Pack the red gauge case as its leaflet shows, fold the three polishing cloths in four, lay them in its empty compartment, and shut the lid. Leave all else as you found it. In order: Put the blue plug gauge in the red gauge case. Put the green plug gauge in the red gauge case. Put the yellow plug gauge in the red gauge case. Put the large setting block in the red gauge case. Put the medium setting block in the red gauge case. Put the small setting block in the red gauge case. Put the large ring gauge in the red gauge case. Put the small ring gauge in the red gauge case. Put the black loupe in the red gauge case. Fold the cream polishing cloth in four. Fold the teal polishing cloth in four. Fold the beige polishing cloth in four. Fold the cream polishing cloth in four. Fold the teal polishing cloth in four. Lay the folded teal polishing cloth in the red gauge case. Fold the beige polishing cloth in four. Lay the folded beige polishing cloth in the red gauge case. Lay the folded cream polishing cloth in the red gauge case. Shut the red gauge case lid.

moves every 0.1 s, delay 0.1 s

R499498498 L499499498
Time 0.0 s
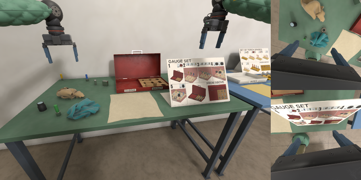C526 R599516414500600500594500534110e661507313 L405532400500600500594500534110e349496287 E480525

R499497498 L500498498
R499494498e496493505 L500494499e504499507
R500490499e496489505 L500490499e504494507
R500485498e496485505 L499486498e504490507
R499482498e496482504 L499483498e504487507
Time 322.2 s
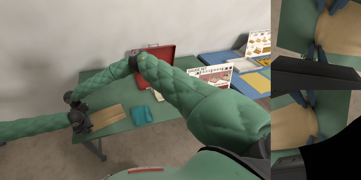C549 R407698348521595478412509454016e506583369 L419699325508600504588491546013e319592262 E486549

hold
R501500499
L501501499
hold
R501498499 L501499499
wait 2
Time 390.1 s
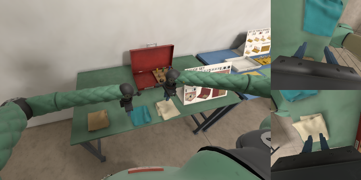C549 R554672377501600496474504596024e663588323 L484673350500600500529500404059e363612315 E486549

R481499491 L483499485500498500500 B511492489
R481499490501498500500 L483499484500497500500 B511491487
R481498488501497500500 L483499482500497500500 B512491487
R482498489500497500500 L485498483500498500500 B511492488
R483498490 L486498485500498500500 B510493489
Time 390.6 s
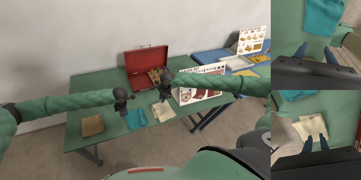C549 R545672372501600497469503595024e658592326 L475673342500600500534500406059e355612306 E486549

R486498492500499500500 L487499488 B508494490
R490498494500499500500 L491499491500499500500 B506495493
R493498495500499500500 L494499493500499500500 B504497496
hold
hold
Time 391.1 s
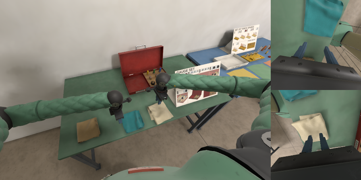C549 R539672369501600497467503594024e655595328 L471673337499600500536500407059e350612301 E486549

R499498498
R500499496 L503502500
R502501492501500501503 L508507502
R504502486502500503500 L514514504
R506503480502500504504 L518519505
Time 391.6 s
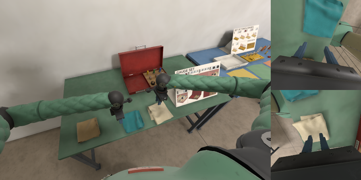C549 R540672367500600498467502594027e658594326 L473676338500600500536500407059e354615304 E486549

R507504472503500504500 L521523505
R508505466503500505504 L522526506
R507506463503500506500 L519527505500501499500
R507507464503500507504 L515525504
R505506468502500506500 L509520503
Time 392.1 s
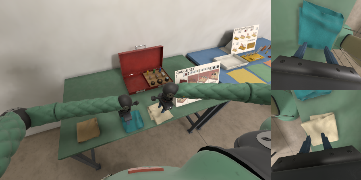C549 R544676351490599503467494594039e667590314 L484690342500600500535500406059e364623307 E486549

R503505473502499505500 L506515501
R501505477502499504500 L502512500
R501504482501500504500 L500508500501500500500
R500502486501500503500e504494496 L499505500
R500501488501500502503 L499504499
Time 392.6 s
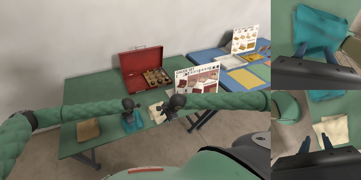C549 R545679339481598506467488594039e672586307 L486697343500600500535500406059e367626306 E486549

R500501491501500502500 L499503498
R500501493
L500500499
hold
hold
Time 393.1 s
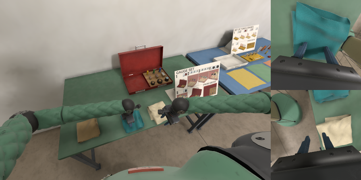C549 R545680336479598507468486594042e673586306 L486699343500600500535500406059e367627306 E486549

hold
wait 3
R497499496500499501500
R492500493499497503500
R486502489498495505500
R482503485497493507500
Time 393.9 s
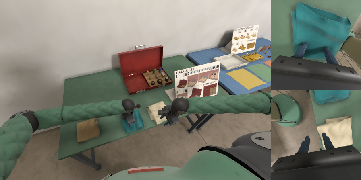C549 R543680335476597505465486593042e672587306 L486699343500600500535500406059e367627306 E486549

R477503480496492509500e495507506
R473502477495490511500e493508508
R468501474495489514500e493510507
R465500471495489517500e492511507
R462497470496489518500e492512508
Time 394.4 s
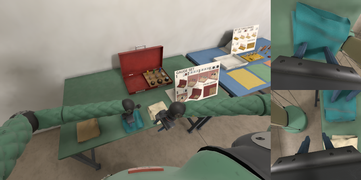C549 R529682323456590492452485586042e669592309 L486699343500600500535500406059e367627306 E486549

R460494469497490520500e491514508
R458491468497491522500e490515508
R458488469498492524500e489515509
R459485472499494524500e488515510
R460484476501497525500e487516510
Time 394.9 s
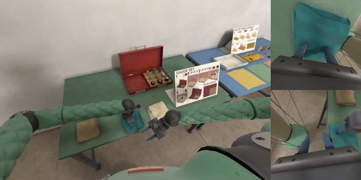C549 R508679308428566478447468579042e664600313 L486699343500600500535500406059e367627306 E486549

R463484480503500524500e486516510
R464484483504503523500e485517511
R468484488505506521500e484517511
R471487492506509518500e483517512
R476492498507512514500e483516512
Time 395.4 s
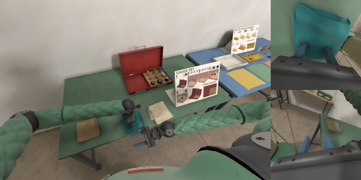C549 R490671300406532485469445577042e657609317 L486699343500600500535500406059e367627306 E486549

R480495501508514511500e483517510
R485500504509515508500e484517508
R490506506510516504500e484516508
R494511507510516500500e484515508
R499515507509516496500e485513507
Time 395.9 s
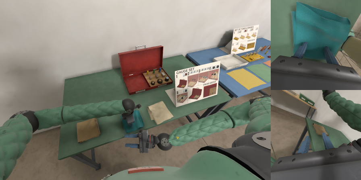C549 R483672303403518515498430571042e648618322 L487699343500600500535500406059e367627306 E486549

R503519506509516493500e485513507
R507522504509515490500e485512507
R509523502509513488500e487511506
R511523501508511487500e487509506
R512523500507510487500e487508506
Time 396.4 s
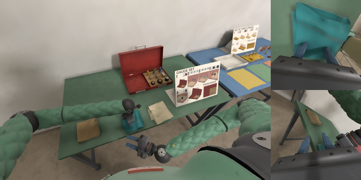C549 R486684306414527543503419558042e641624324 L487699343500600500535500406059e367627306 E486549

R512521498506508487500e488507506
R512518497506506487500e490506505
R512516497505505487500e492505505
R511513496504504489500e492504504
R509510497503504491500e493503504
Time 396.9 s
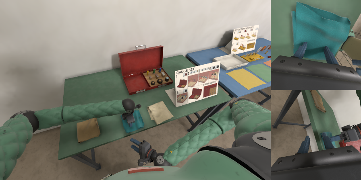C549 R493694305428541557490414549042e636628326 L487699343500600500535500406059e368627307 E486549

R506508497502503493500
R503505497501501496500
R502501498501500498500
R500499499500500499500
R499499499
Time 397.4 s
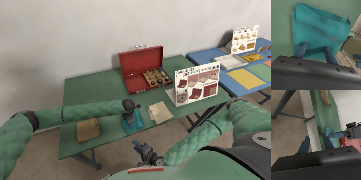C549 R496698304434545560483413547042e635629326 L487699343500600500535500406059e368627307 E486549

hold
hold
L499499498500498500500
L498499497500496500500
L497499496500494500500e499501499
L496499495500492500500
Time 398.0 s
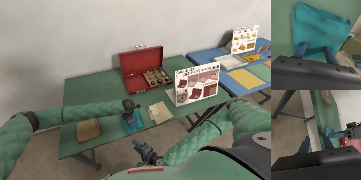C549 R496698304434545560483414547042e635629326 L486699342500600500539500408059e367627306 E486549

L495499494500490500500
L495499493500488500500
L495499493500487500500
L495500492500487500500
L495500492500487500500
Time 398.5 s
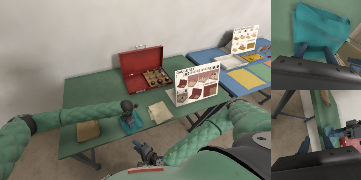C549 R496697304434545560483414547042e635629326 L484698340500600500557500418059e365630301 E486549

L494499492500487500500
L494500493501487500500
L495500493501487500500
L495499493500487500500
L495500493500487500500
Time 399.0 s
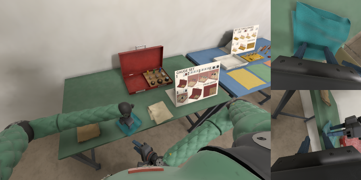C549 R496698304434545560483413547042e635629326 L482698336500600500575500434059e363634295 E486549

L495500492500487500500e498504492
L495499493500488500500
L495499493500487500500
L495500493500487500500
L495499492500487500500
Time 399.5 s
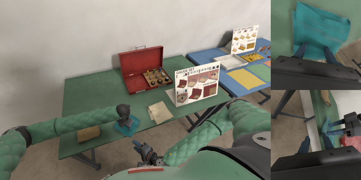C549 R496698304434545560483413547042e635629326 L479699333500600500589500454059e361638290 E486549

L495499492500487500500
L496500493500487500500
L496500493500488500500
L495499493500488500500
L495499493500487500500
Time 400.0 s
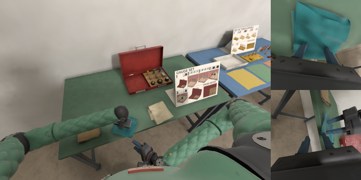C549 R496698305434545560483414547042e635629326 L477699330500600500597500476059e360642283 E486549

L495500492500487500500
L495500492500487500500
L495499492500487500500e498504492
L496500492500488500500
L496500493500488500500
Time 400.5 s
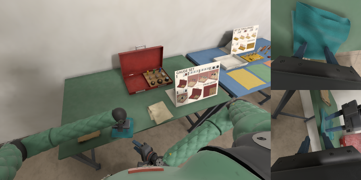C549 R496698305434545560483414547042e635629326 L475699326500600500600500501059e359645278 E486549

L496499493500487500500
L495499492501487500500
L495500492501487500500
L495500493500489500500
L497499494500491500500
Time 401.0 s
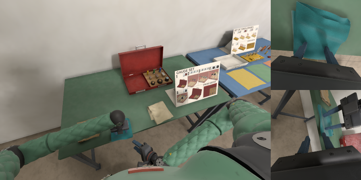C549 R496698305434545560483413547042e635629326 L473699323500600500597500524059e358648271 E486549

L498499496500493500500
L498500497500495500500
hold
hold
hold
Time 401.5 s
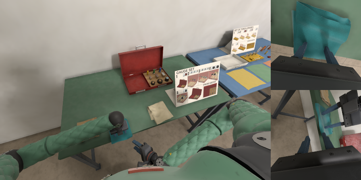C549 R496698305434545560483413547042e635629326 L472699322500600500594500533059e358649269 E486549

L500499498
L501499497
L501500495
L501500495500501501500
L501499495
hold
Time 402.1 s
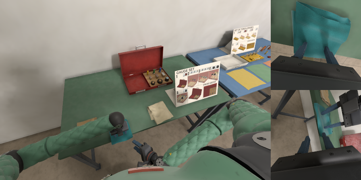C549 R496698305434545560483413547042e635629326 L473699320500600500595500533059e359650269 E486549

L500500498
hold
hold
L499496498
L499492497501501501497
L498489497503504502500e497493508
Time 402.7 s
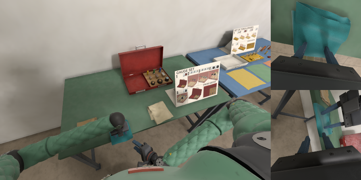C549 R496698305434545560483414547042e635629326 L473698320499600500595501532059e359650269 E486549

L497487496504507503500
L496486494505509504500
L496486493506511506500
L496488493507513507500
L496490493508513507497
